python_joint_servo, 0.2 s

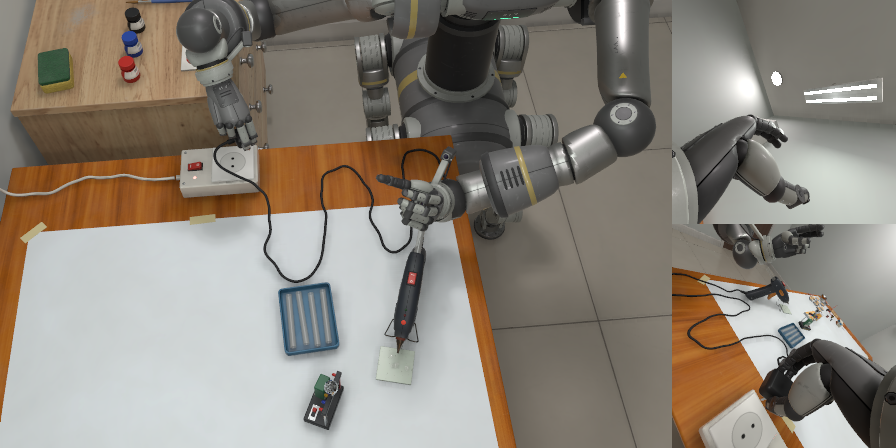R joints 3 49 76 120 94 -97 -26, 444 -498 149, 0 1 -100, 93 37 1, 28, tips 13 18 104, 20 59 105, 5 59 105, -9 35 47, -19 35 42. L joints 123 -5 -110 80 114 79 45, 681 -256 284, 0 -82 57, -82 -33 -47, 62, tips 13 -2 104, 20 -77 105, 6 -77 105, -8 -34 56, -18 -32 50. Torso joints 81. Camera 1249 -363 1116, -53 2 -85, 7 100 -3
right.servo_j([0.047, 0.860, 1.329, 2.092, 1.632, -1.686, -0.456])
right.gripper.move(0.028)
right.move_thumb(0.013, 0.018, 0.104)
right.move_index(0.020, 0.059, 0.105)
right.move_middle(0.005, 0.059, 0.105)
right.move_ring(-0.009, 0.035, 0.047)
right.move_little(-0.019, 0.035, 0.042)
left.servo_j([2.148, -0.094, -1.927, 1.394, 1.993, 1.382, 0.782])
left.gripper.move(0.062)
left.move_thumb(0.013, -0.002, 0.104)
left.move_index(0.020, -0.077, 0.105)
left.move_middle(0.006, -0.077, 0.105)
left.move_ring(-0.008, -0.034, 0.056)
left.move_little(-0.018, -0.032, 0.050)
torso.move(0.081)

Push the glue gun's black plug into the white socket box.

right.servo_j([0.028, 0.794, 1.347, 2.111, 1.508, -1.642, -0.349])
right.gripper.move(0.013)
right.move_thumb(0.016, 0.048, 0.093)
right.move_index(0.018, 0.043, 0.101)
right.move_middle(0.004, 0.043, 0.099)
right.move_little(-0.018, 0.035, 0.043)
left.move_middle(0.006, -0.076, 0.105)
left.move_ring(-0.009, -0.034, 0.056)
